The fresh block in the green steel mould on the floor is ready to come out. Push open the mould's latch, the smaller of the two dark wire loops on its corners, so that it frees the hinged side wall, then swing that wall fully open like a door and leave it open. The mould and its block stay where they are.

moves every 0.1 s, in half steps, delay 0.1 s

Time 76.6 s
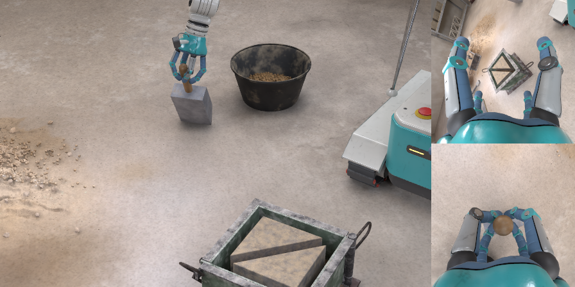C536 R473752667473593477473516595020t500489619i511500619m500522621r478500622e512633683 L601694517428547551561509579126t500573623i573500623m500427623r427500623e708678512

R506524456529482494500t498505497i491511495m492464474r536509474
R510526458529482494500t498505497i491511495m492464474r536509474
R514530458529480496500t498505497i490511494m492464473r536509474e480524432
R519532461529480496500t498505497i490511495m492464474r536509474e492534454
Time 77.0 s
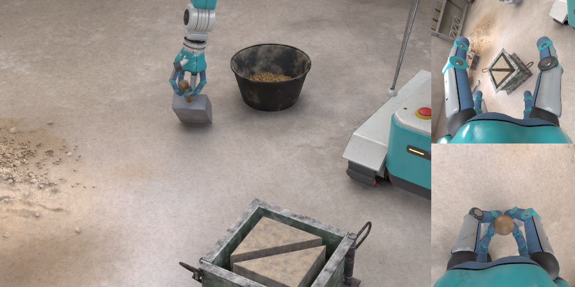C536 R474757657479598495460496592020t500489619i511500619m500522621r478500622e506636667 L601694517428547551561509579126t500573623i573500623m500427623r427500623e708678512

R525532468528480498500t498505497i490511494m492464473r536509474e502536470
R531534473528478498500t498505497i490511494m492464473r536509474e506544474
R531534477529478501500t498505497i491511495m492464474r536509474e509544469
R527536482528478503500t498505497i491511495m492464474r536509474
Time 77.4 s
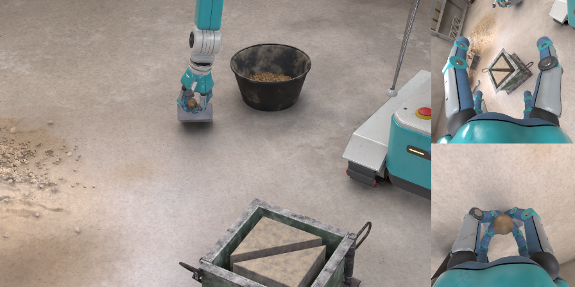C536 R480765651480597512446478581020t500489619i511500619m500522621r478500622e506644660 L601694517428547551561509578126t500573623i573500623m500427623r427500623e708678512

R523536489523478503500t498505497i491511495m492464474r536509474
R523536507521478503500t498505497i490511494m492464474r536509474
R525534517518480504500t498505497i490511494m492464474r536509474
R515518514510490503500t498505497i490511494m492464474r536509474
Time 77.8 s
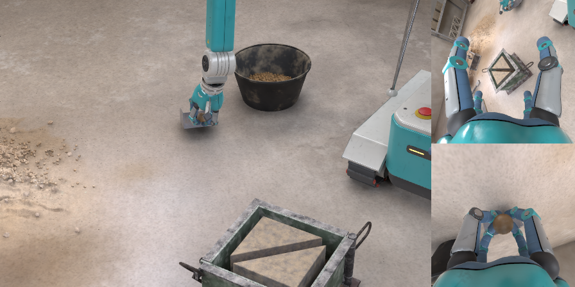C536 R485773650474593526434463566021t500488620i511500619m500522621r478500622e510654654 L601694517428547551561509578126t500573623i573500623m500427623r427500623e708678512

Rt498506497i490511494m492464474r536509474
Rt498506497i490511494m492464474r536509474
Rt498506497i490511494m492464474r536509474
R500500504t498506496i490511494m492464474r536509474
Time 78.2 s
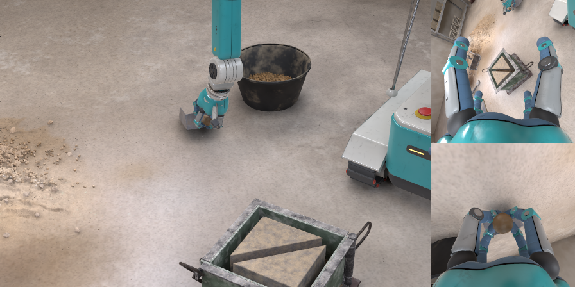C536 R486774651473592528433461563021t500488620i512500620m500522621r478500622e510655654 L601694517428547551561509578126t500573623i573500623m500427623r427500623e708678512

R502508519498496499500t498506496i490511494m492464474r536509474
R503516535500492500500t498506496i490511494m492464474r536509474e514518522
R500522549500492500500t498506496i490511494m492464474r536509474e522526533
R497526556497494501500t498507496i489511493m492464474r536509474e525528535
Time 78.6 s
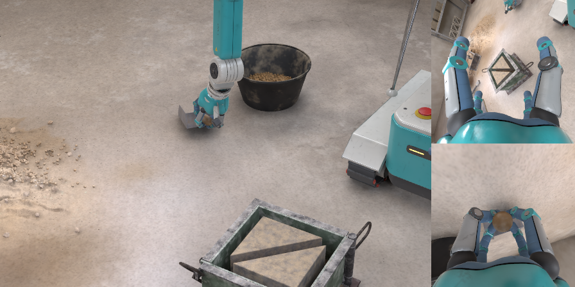C536 R487778658472592527430461560022t500487620i512500620m500522621r478500621e513658658 L601694517428547551561509579126t500573623i573500623m500427623r427500623e708678512

R492524561t498507495i489511493m492464474r536509474e524526528
R490522560496500498500t498508495i488511492m492464474r536509474
R488520556493500496500t498509494i488511492m492464474r536509474
R487518554492500498500t498509495i488511492m492464475r535509475
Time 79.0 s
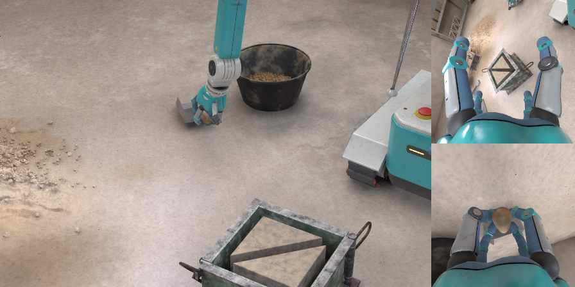C536 R484784671472592526430462560023t500486621i513500621m500522621r478500621e518664662 L601694517428547551561509579126t500573623i573500623m500427623r427500623e708678512

R489516544t498509494i488511492m492465475r535509475
R492514534492500498500t498510494i487511492m492465476r535509476
R496512527t498511494i487511492m492465476r535509476
R496508522494500499500t498511494i487511492m492465476r535509477
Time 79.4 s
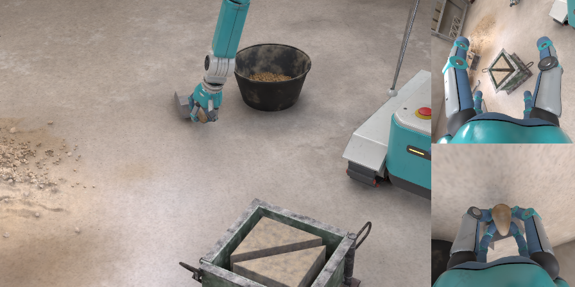C536 R482787679472593524429464561023t500485621i513500620m500521620r479500621e523669661 L601694517428547551561509578126t500573623i573500623m500427623r427500623e708678512

R494504517494500499500t498510494i488511492m491465476r535509476
R497500510t498510494i488511492m491465476r535509476e510510503 Le500500500
Rt498510494i488511492m491465476r535509476e511506501
Rt498510494i489511492m491466476r534509476
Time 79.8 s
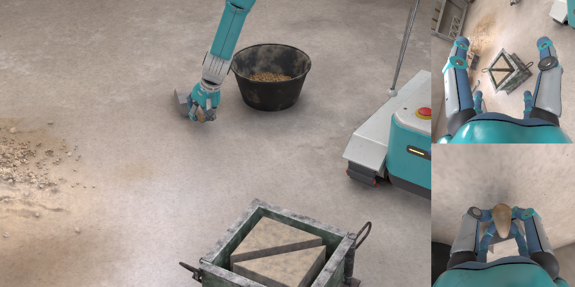C536 R481788681472594522429465561022t500486620i512500620m500521620r479500620e525672661 L601694517428547551561509578126t500573623i573500623m500427623r427500623e708678512

Rt498510495i489511493m491466477r534509477
Rt499506497i492505496m495474486r526505486
R501496498t500501499i498502499m498493498r506502498
R500498500497500501500t500499500i501500500m500501500r499500500
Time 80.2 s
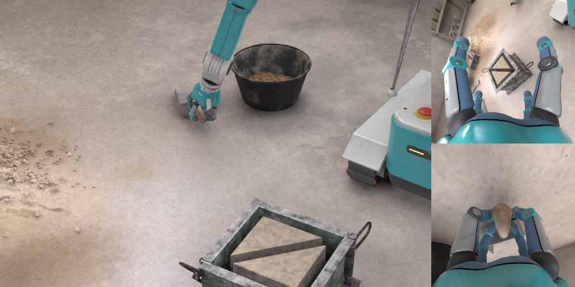C536 R482789681473594522429465561024t500485621i513500620m500522621r478500621e525672661 L601694517428547551561509579126t500573623i573500623m500427623r427500623e708678512

Rt500498500i502500500m500502500r498500500
R502498501t500497500i503500500m500502500r498500500
Rt500493500i507500500m500504500r496500500
Rt500481501i521500501m500516501r484500501
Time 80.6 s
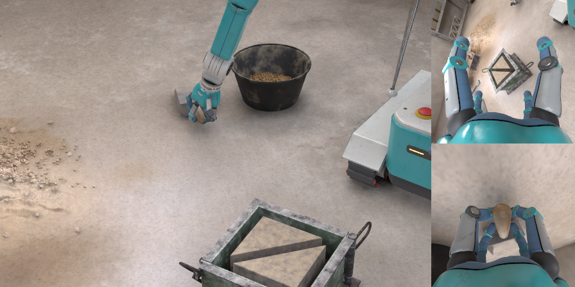C536 R482789681472594521429465561032t500480621i517500621m500526621r474500621e526673661 L601694517428547551561509578126t500573623i573500623m500427623r427500623e708678512

Rt500478501i523500501m500520501r481500501
Ri518500501m500512501r488500501
Rt500495501i507500501m500502501r498500501
Rt500501501i501500501m500497501r503500501
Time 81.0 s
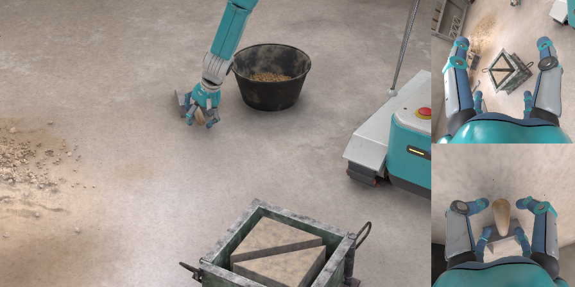C536 R482789681472594521429465561068t500460623i539500623m500541623r459500623e526673662 L601694517428547551561509578126t500573623i573500623m500427623r427500623e708678512

Rr503500500
Rt500502500r502500500
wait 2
R501490498t500494500i506500500m500506500r494500500
R504482497t500486500i514500500m500514500r486500500
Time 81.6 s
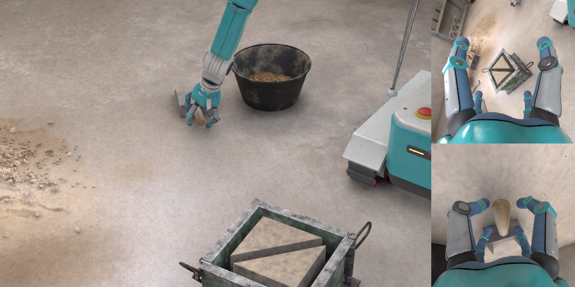C536 R482789681472594521429465561063t500462623i538500623m500538623r462500623e525672661 L601694517428547551561509578126t500573623i573500623m500427623r427500623e708678512

R508478502501502498500t500478500i522500500m500522500r478500500e471466508 Le500500500
R511480501t500475500i526500500m500526500r474500500e465464521
R509466495t500480500i522500499m500522499r478500499e460446540
R508438488i514500499m500514499r486500499e464424558
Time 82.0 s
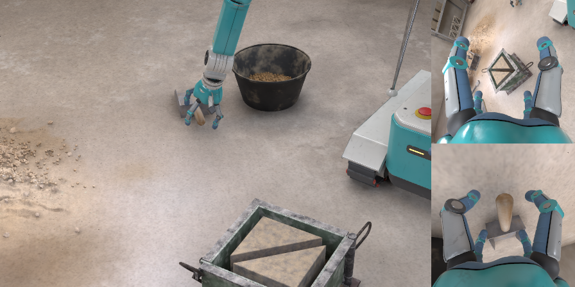C536 R483785681473594522429466562114t500436624i563500624m500563624r437500624e519664666 L601694517428547551561509579126t500573623i573500623m500427623r427500623e708678512

R520428483t500493499e473418567
R523420471498498499500e477418560
R527420455496498496500t500499500
R527424440491500491500
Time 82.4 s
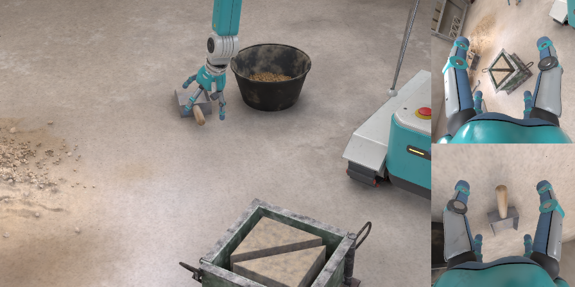C536 R486770676473594521429466562126t500426623i572500623m500573623r427500623e513646678 L601694517428547551561509578126t500573623i573500623m500427623r427500623e708678512

R526432426488502488500
R521440417486502484500
R519446411485500481500
R519452411485500481500
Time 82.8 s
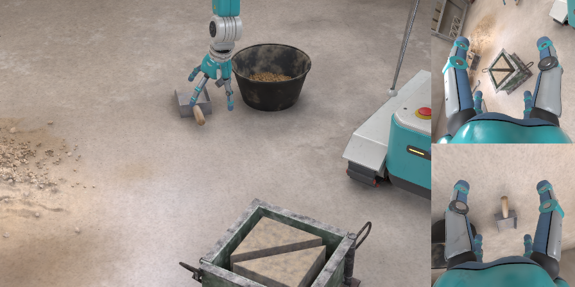C536 R492756660482598513427478565126t500427623i572500623m500573623r427500623e509633676 L601694517428547551561509579126t500573623i573500623m500427623r427500623e708678512

R521458408482502482500
R525464405482502482500e486478475
R525468403482500482500e486486473
R524468402482500482500
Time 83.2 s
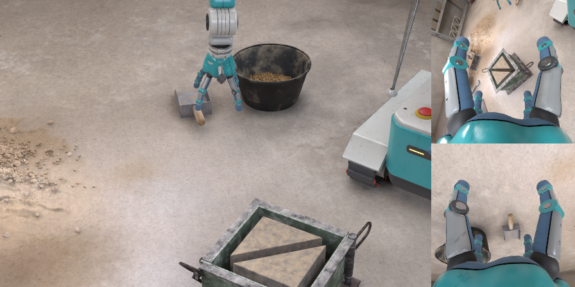C536 R497747639496600501425497567126t500427623i572500623m500573623r427500623e506628672 L601694517428547551561509578126t500573623i573500623m500427623r427500623e708678512

R526472406483502480500
R525476403483502480500
R526478401483502480500
R526480401482500482500
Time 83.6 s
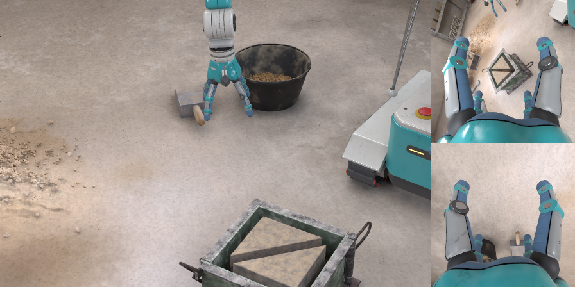C536 R503742618511599488427516566126t500427623i572500623m500573623r427500623e504630666 L601694517428547551561509579126t500573623i573500623m500427623r427500623e708678512

R525484403480500481500
R526488401481502480500
R526490401483502480500
R526492401483500480500
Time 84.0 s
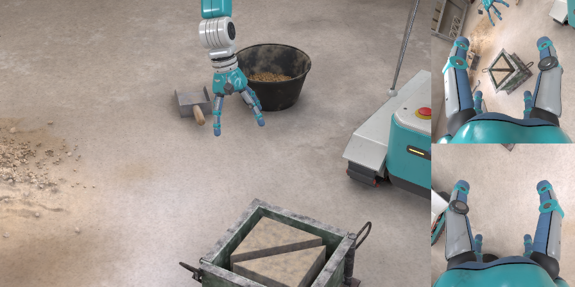C536 R510739597525594475431535563126t500427623i572500623m500573623r427500623e504637660 L601694517428547551561509579126t500573623i573500623m500427623r427500623e708678512

R526492401480500481500
R526494401480502481500
R526494401481502480500e512546448
R527496400483502480500
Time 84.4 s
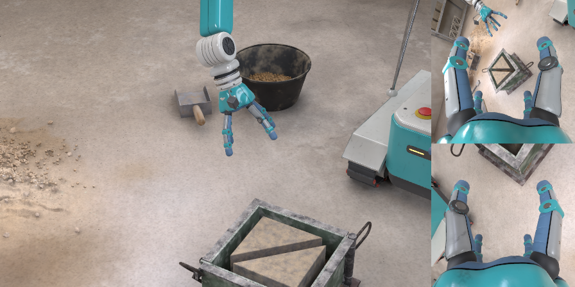C536 R516737575538585463438553558126t500427623i572500623m500573623r427500623e506648650 L601694517428547551561509579126t500573623i573500623m500427623r427500623e708678512

R525496405484502483500
R525498414487500487500
R523500422489500490500
R519502434490500493500
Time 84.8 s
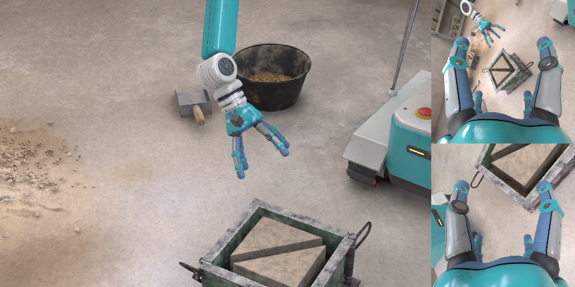C536 R522737555548575454446566551126t500427623i572500623m500573623r427500623e511657637 L601694517428547551561509579126t500573623i573500623m500427623r427500623e708678512

R518506442493502492500
R515508443495502493500
R515510443494500495500
R514510444494500495500
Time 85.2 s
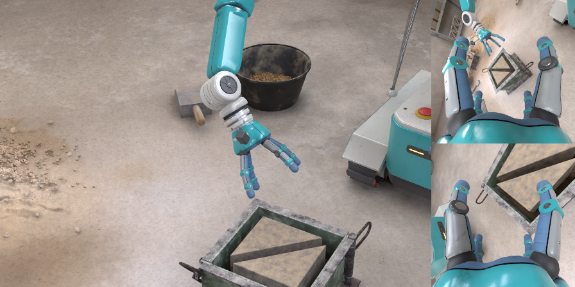C536 R526739541552569450450572548126t500427623i572500623m500573623r427500623e517663626 L601694517428547551561509579126t500573623i573500623m500427623r427500623e708678512

R512508457
R507502481498500499500
R502498496
hold
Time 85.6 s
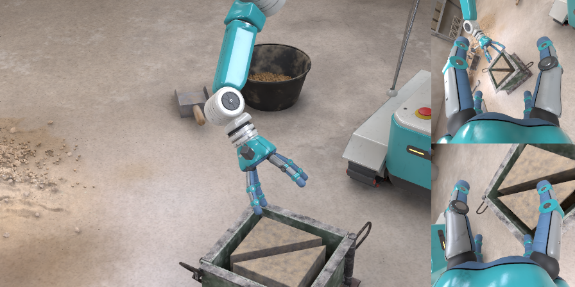C536 R528740534554567449452574546126t500427623i572500623m500573623r427500623e521665619 L601694517428547551561509578126t500573623i573500623m500427623r427500623e708678512

hold
R506512496500502500500
R512528495
R511534496
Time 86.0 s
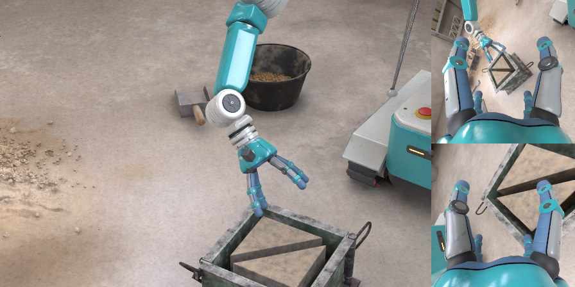C536 R529744533553567448452574547126t500427623i572500623m500573623r427500623e523667617 L601694517428547551561509578126t500573623i573500623m500427623r427500623e708678512

R504532500
R502526501
R503520504
R505510512502504501500
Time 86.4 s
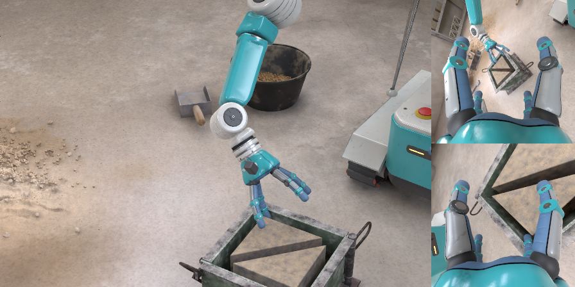C536 R530750533553567448452575547126t500427623i572500623m500572623r427500623e529670612 L601694517428547551561509579126t500573623i573500623m500427623r427500623e708678512

R509502518503506499500
R515502528504508497500
R522502537507512495500e473500558
R527502545510516494500m500504498
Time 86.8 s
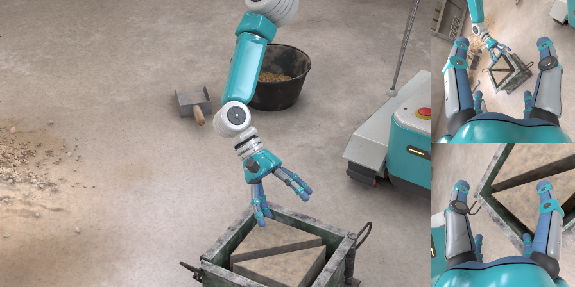C536 R531750536551567445454575548126t500427623i572500623m500570625r427500623e525670620 L601694517428547551561509578126t500573623i573500623m500427623r427500623e708678512

R532504547512518493500
R536504549513520491500m500506497
R540502549513522491500m500507497
R548502548513522491500m500508497
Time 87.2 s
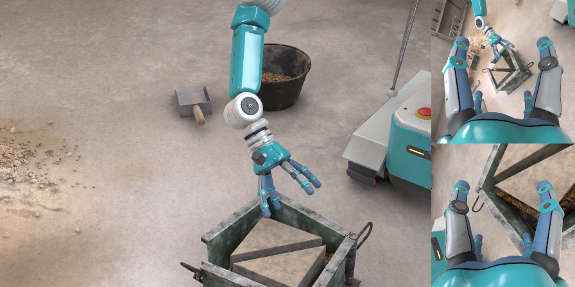C536 R537750544546568443462573556126t500427623i572500623m500569624r427500623e521669631 L601694517428547551561509578126t500573623i573500623m500427623r427500623e708678512

R548502544512524493500m500508496
R548502539511522492500m500508496
R549502536509520491500
R553502528509520491500m500508496
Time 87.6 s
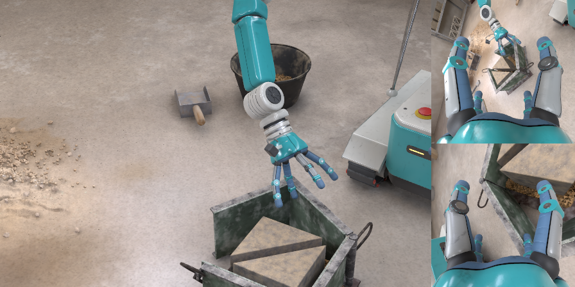C536 R545751550540570441473571565126t500427623i572500623m500571624r427500623e517666637 L601694517428547551561509578126t500573623i573500623m500427623r427500623e708678512

R555500525509520491500m500508497
R554500522507518490500m500508497
R546498516506518492500
R540496509505518494500
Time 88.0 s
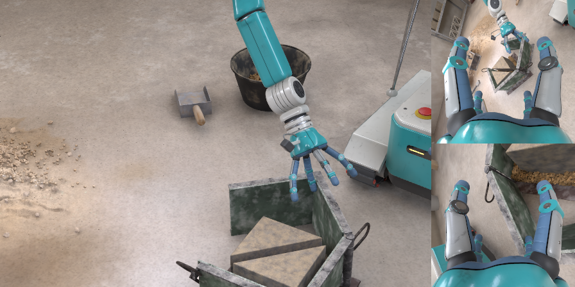C536 R555751554536571439485569571126t500427623i572500623m500578621r427500623e512655624 L601694517428547551561509579126t500573623i573500623m500427623r427500623e708678512

R544500511507516495500m500501500
R545500509507516495500m500499500
R544500506506514492500m500499501
R540500504505512494500m500499501
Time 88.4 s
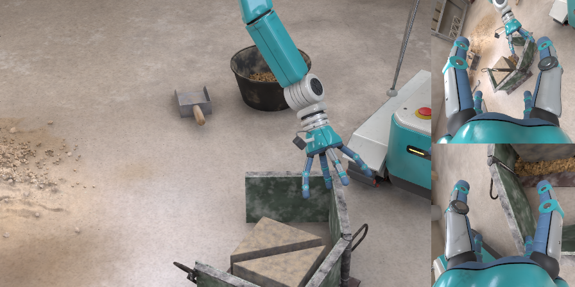C536 R563752555531572438494567574126t500427623i572500623m500576622r427500623e514653614 L601694517428547551561509578126t500573623i573500623m500427623r427500623e708678512

R535498502505510494500m500499500
R531498500504508496500m500498500
R527498500503508495500m500498500
hold
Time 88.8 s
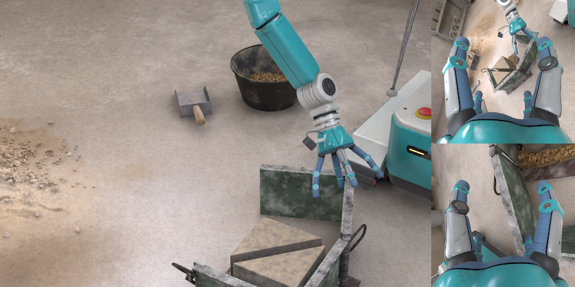C536 R567752555528573438499565576126t500427623i572500623m500574622r427500623e516654610 L601694517428547551561509578126t500573623i573500623m500427623r427500623e708678512

hold
Rm500498501
hold
hold
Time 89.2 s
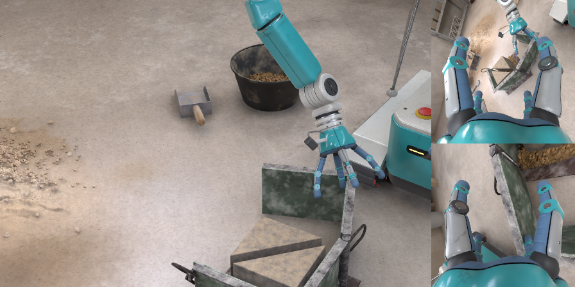C536 R568752555528573438500565576126t500427623i572500623m500574622r427500623e517654610 L601694517428547551561509578126t500573623i573500623m500427623r427500623e708678512

Rm500498501
Rm500497501
hold
Rm500497502
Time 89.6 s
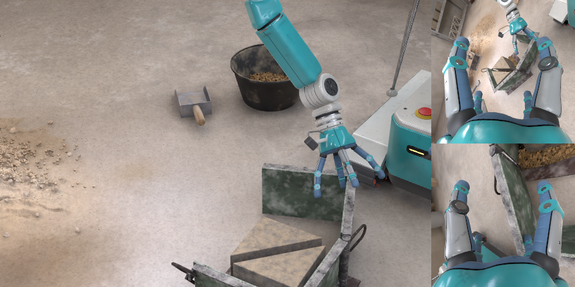C536 R568752555528573438500565576126t500427623i572500623m500573623r427500623e517654610 L601694517428547551561509578126t500573623i573500623m500427623r427500623e708678512

hold
hold
hold
Rm500497501
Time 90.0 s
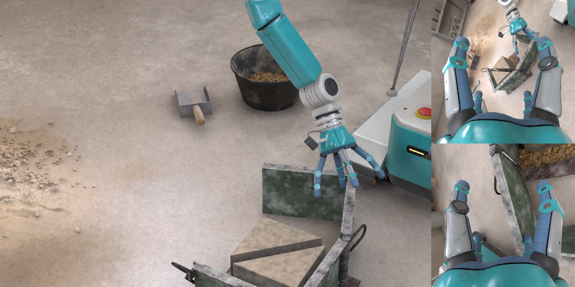C536 R568752555528573438500565576126t500427623i572500623m500573623r427500623e516654610 L601694517428547551561509578126t500573623i573500623m500427623r427500623e708678512

hold
Rm500497501
Rm500497501
hold
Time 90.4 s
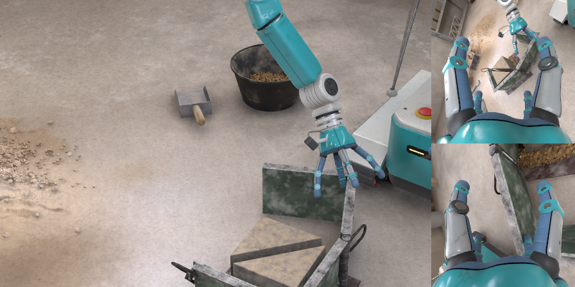C536 R568752555528573438500565576126t500427623i572500623m500573623r427500623e516654610 L601694517428547551561509578126t500573623i573500623m500427623r427500623e708678512

R504490502
R494480504
R485460504
R481434506m500499500e470444501
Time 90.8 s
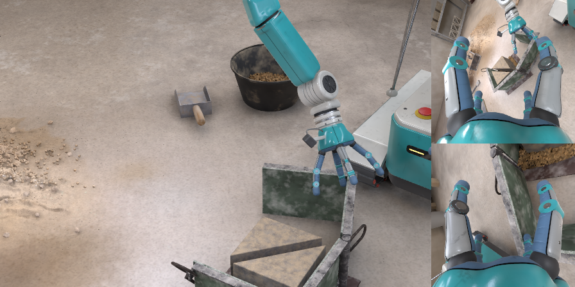C536 R566749556529573438501564576126t500427623i572500623m500571624r427500623e514650611 L601694517428547551561509578126t500573623i573500623m500427623r427500623e708678512

R475418505m500501499e466426501
R468412506m500502499e465422512
R457414510e462420528
R446418515e464422542
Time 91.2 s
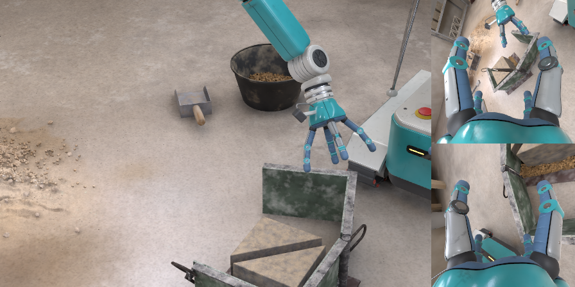C536 R559731557528573438501564577126t500427623i572500623m500572623r427500623e506633614 L601694517428547551561509578126t500573623i573500623m500427623r427500623e708678512

R437426520
R429434523
R441454520
R471476510
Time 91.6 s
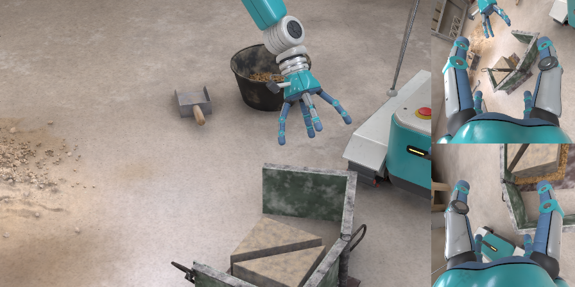C536 R545718562528573438501564577126t500427623i572500623m500572623r427500623e500620627 L601694517428547551561509578126t500573623i573500623m500427623r427500623e708678512

hold
hold
hold
R500498500
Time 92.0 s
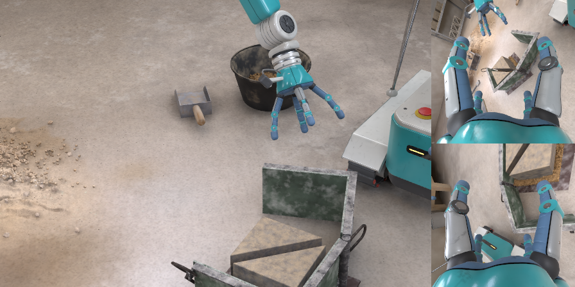C536 R544717562529573438501564577126t500427623i572500623m500572623r427500623e500619628 L601694517428547551561509579126t500573623i573500623m500427623r427500623e708678512

hold
hold
hold
hold
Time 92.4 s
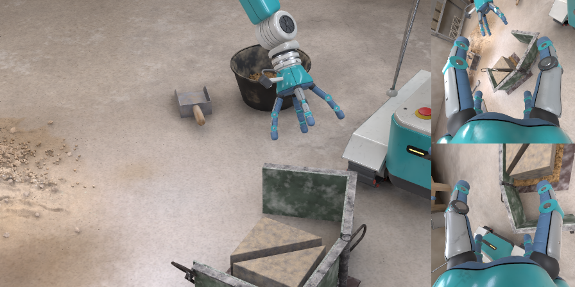C536 R544717562529573438501564577126t500427623i572500623m500572623r427500623e500619628 L601694517428547551561509578126t500573623i573500623m500427623r427500623e708678512

hold
hold
hold
hold
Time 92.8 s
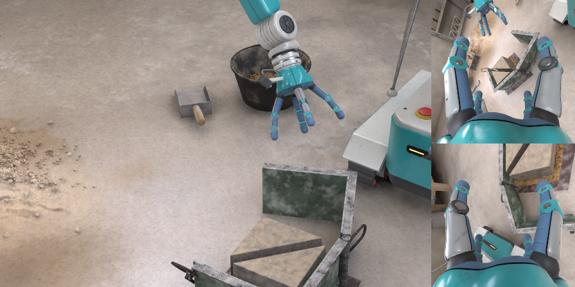C536 R544717562529573438501564577126t500427623i572500623m500572623r427500623e500619628 L601694517428547551561509578126t500573623i573500623m500427623r427500623e708678512

done
